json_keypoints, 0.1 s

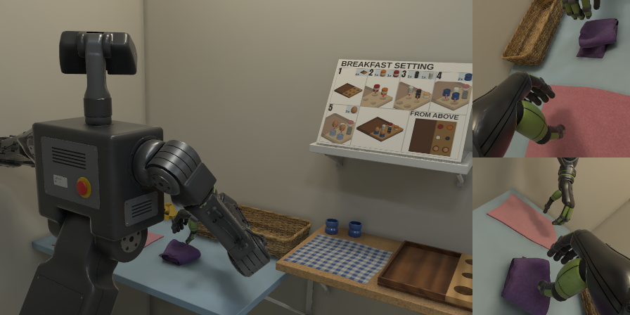R 416 77 93, 4 38 -93, 9 92 38, 45, tips 15 17 124, 21 77 125, 4 77 125, -13 77 121, -27 79 109. L 422 333 92, 1 -1 -100, -72 69 -1, 50, tips 15 -14 124, 21 -79 125, 4 -79 125, -13 -80 122, -27 -82 109. Base. Camera -708 -872 707, 81 53 -23, 55 -83 2
{"right": {"points": [412.2, 31.7, 204.0, 413.6, 46.9, 80.6, 419.3, 107.0, 105.3], "thumb": [14.8, 16.7, 124.1], "index": [20.8, 77.0, 125.4], "middle": [3.8, 77.0, 125.0], "ring": [-12.9, 77.5, 121.4], "little": [-27.4, 79.1, 109.1]}, "left": {"points": [420.9, 334.2, 211.8, 396.3, 357.4, 91.5, 446.9, 308.8, 92.2], "thumb": [15.1, -14.2, 124.4], "index": [21.1, -79.3, 125.2], "middle": [4.1, -79.5, 125.0], "ring": [-12.7, -80.3, 121.9], "little": [-27.2, -81.8, 108.8]}, "base": [0.0, 0.0, 0.000]}

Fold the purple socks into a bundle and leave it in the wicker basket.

{"right": {"points": [411.1, 9.1, 181.2, 413.5, 37.1, 60.1, 419.0, 94.2, 90.9], "thumb": [14.9, 16.5, 124.2], "index": [20.6, 77.5, 125.5], "ring": [-12.8, 77.6, 121.4], "little": [-27.6, 79.0, 108.9]}, "left": {"points": [421.1, 334.0, 211.7, 396.5, 357.3, 91.4, 447.0, 308.7, 92.0], "thumb": [15.1, -13.8, 124.4], "index": [20.9, -79.3, 125.0], "middle": [4.3, -79.5, 125.2], "ring": [-12.6, -80.3, 121.9], "little": [-27.1, -81.9, 108.8]}}
